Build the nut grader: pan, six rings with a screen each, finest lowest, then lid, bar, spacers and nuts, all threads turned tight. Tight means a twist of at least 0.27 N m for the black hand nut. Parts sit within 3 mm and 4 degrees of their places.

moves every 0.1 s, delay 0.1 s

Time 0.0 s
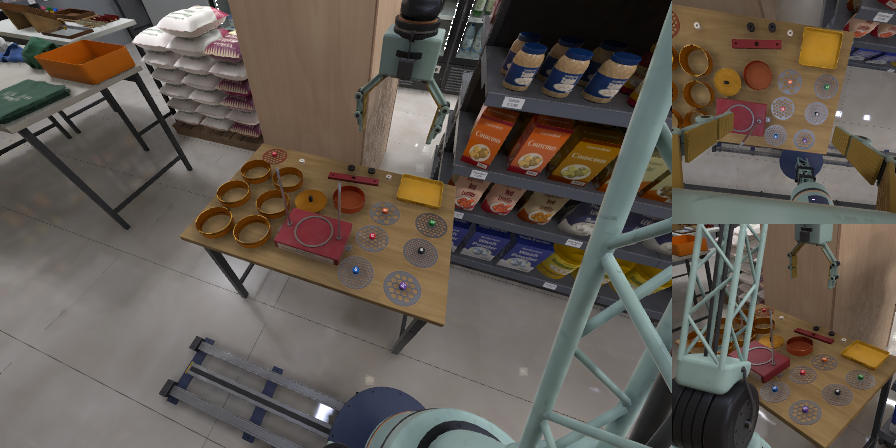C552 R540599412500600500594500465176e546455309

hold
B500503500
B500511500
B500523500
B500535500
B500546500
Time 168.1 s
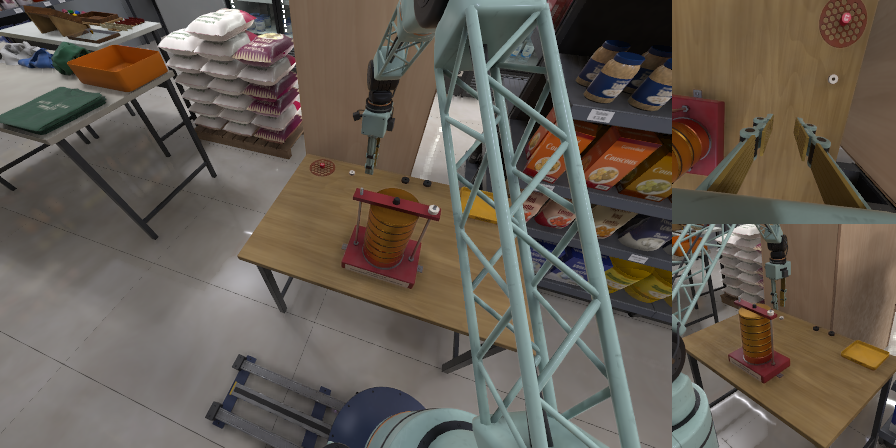C552 R534667465500600497534502594042e540519371

R484537547
R484537546
R484536545
R484536542
R486534538
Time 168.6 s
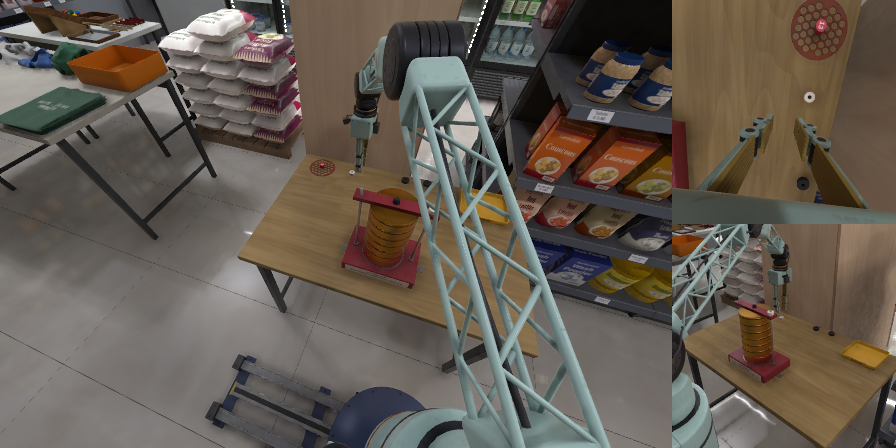C552 R527683486500600497535503594042e536546383

R489530532
R491526526
R494520517
R497515511
R499508505
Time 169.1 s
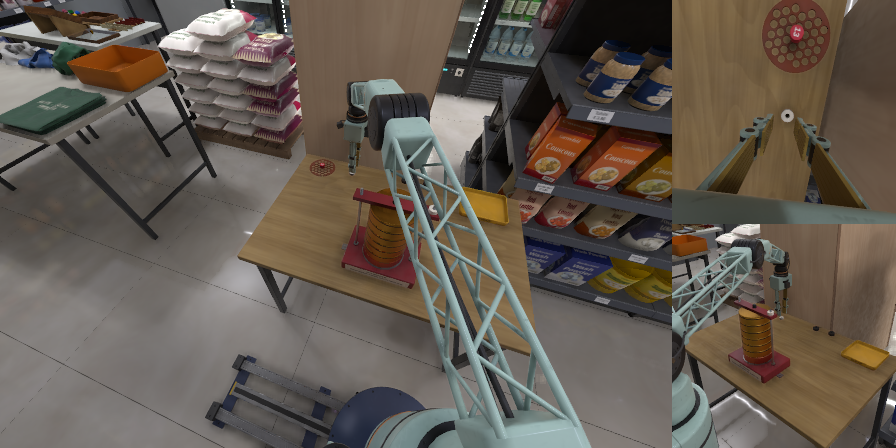C552 R521697500500600498534501594042e533580389

hold
hold
hold
R500504500
R499508501
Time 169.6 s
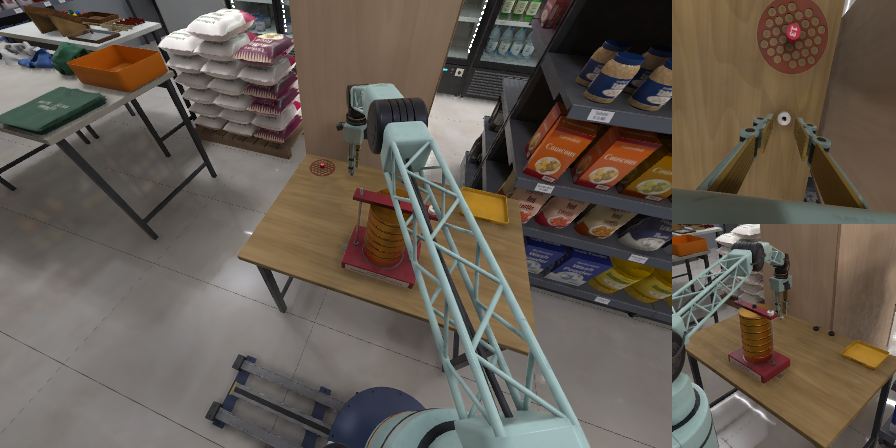C552 R521699501500600500534500594042e533579389

R499512501
R500513500
R500510500
R500507501
hold
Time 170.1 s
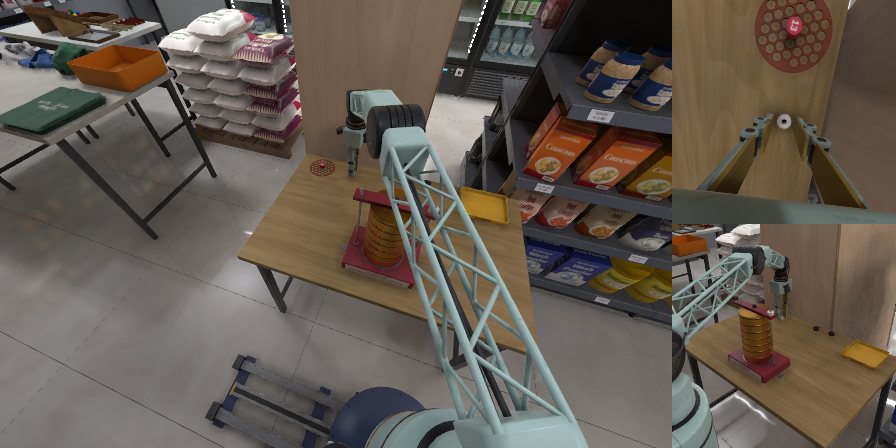C552 R521704501500600500534500594042e533583390

hold
hold
R500500500500500500482
hold
hold
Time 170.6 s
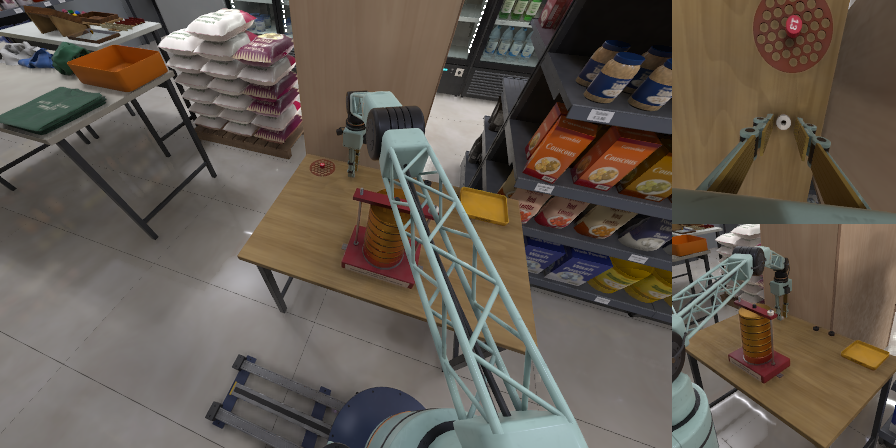C552 R521704502500600500534500594042e533584390

hold
hold
hold
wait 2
R500495498
R500489496
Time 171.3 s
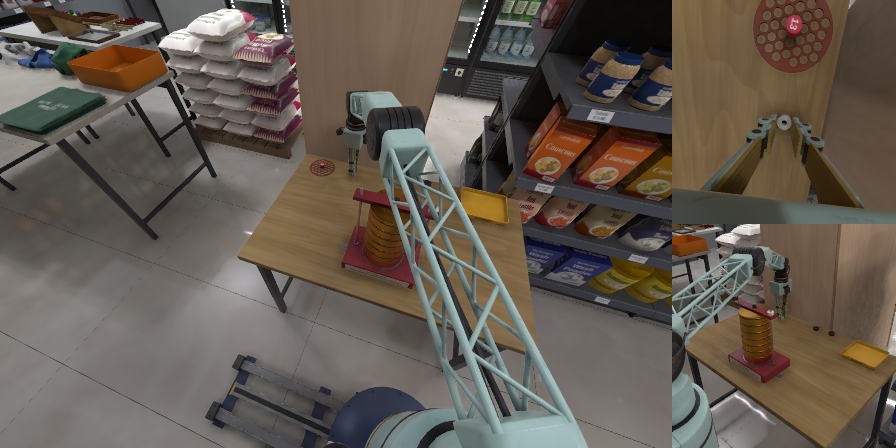C552 R521704502500600500534500594027e533584390

R500479488
R500473478
R499468469
R499466465
R499465462
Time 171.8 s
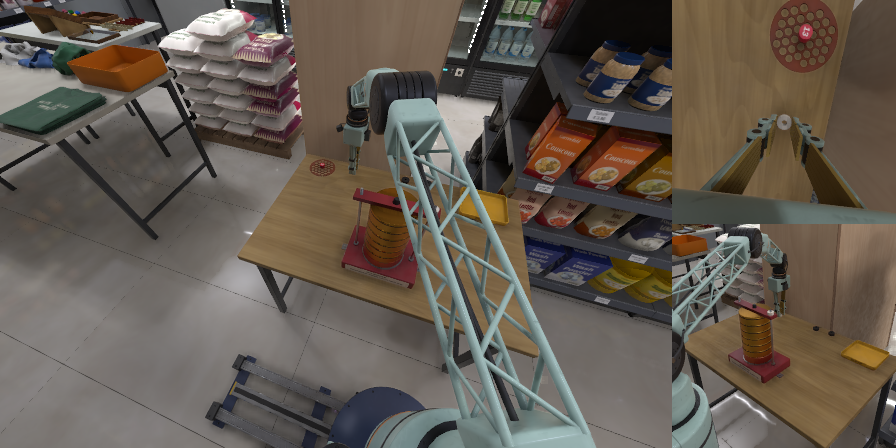C552 R521693492500600501534499594027e533553384

R499461458
R499460456
R499460455
R499461455
R499461455
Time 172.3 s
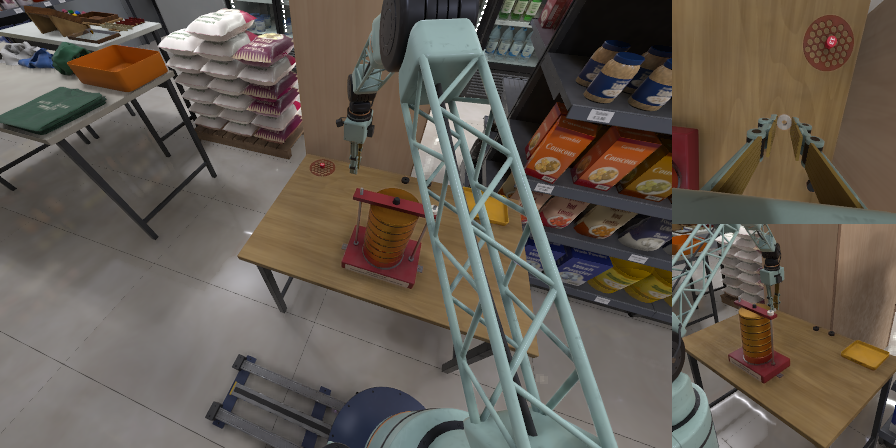C552 R520674470500600503534497594027e532518370

R500461456
R500461456
R500461456
R499461455
R499460456
